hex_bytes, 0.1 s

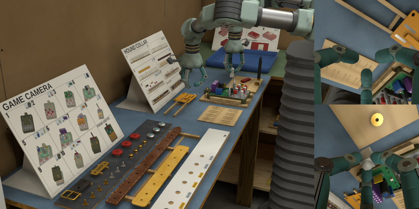R 358 557 1781, 0 100 0, 11 0 -99, 17, tips 0 -17 146, 14 8 146, -14 8 146. L 138 552 1531, 0 100 0, -58 0 81, 27, tips 0 22 133, 18 -10 132, -18 -11 133. Base. Camera 663, 0 38 92, 100 0 0

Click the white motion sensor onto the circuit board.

76C9177CC800800800FE0800800800800800800800800800800800800800800800CED800800800800800800800800800800800800
